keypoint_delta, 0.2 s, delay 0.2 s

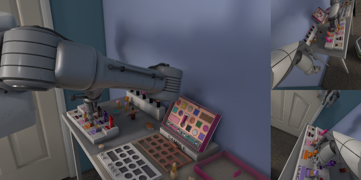R -222 553 973, -1 100 0, -31 0 95, 17, tips 15 27 134, 16 73 136, 7 47 72, -11 44 66. L -410 452 1264, 0 100 0, -98 0 20, 14, tips 15 -29 135, 17 -73 135, 7 -47 80, -11 -43 71. Camera 614, -1 39 92, 100 3 0

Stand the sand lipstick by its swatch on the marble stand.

R511467489499500504506500497t500501500i500501500m500500505r500499506 Lt500500500i499500499m500500500r500500500
